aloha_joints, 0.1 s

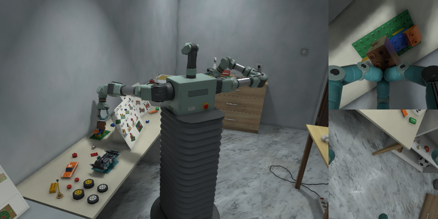R joints 90 101 -63 134 -100 86 -128, 346 -381 393, 51 30 -81, 70 -69 19, 142, tips 0 -82 147, 71 41 147, -71 41 147. L joints 84 36 -110 38 -112 96 108, 584 471 119, -15 15 -98, -69 69 21, 4, tips 0 10 133, 9 -5 132, -9 -5 133. Torso joints 428. Base. Camera -1188 788 901, 83 -41 -37, -44 -90 2
[1.467, 0.633, -1.915, 0.670, -1.954, 1.683, 1.889, 0.03, 0.000, 0.010, 0.133, 0.009, -0.005, 0.132, -0.009, -0.005, 0.133, 1.571, 1.770, -1.108, 2.341, -1.738, 1.504, -2.228, 1.00, 0.000, -0.082, 0.147, 0.071, 0.041, 0.147, -0.071, 0.041, 0.147, 0.428, 0.000, 0.000, 0.000]

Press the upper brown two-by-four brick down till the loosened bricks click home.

[1.462, 0.629, -1.913, 0.660, -1.953, 1.680, 1.885, 0.03, 0.000, 0.010, 0.133, 0.009, -0.005, 0.133, -0.009, -0.005, 0.133, 1.571, 1.769, -1.108, 2.340, -1.739, 1.504, -2.228, 1.00, 0.000, -0.082, 0.147, 0.071, 0.041, 0.147, -0.071, 0.041, 0.147, 0.428, 0.000, 0.000, 0.000]
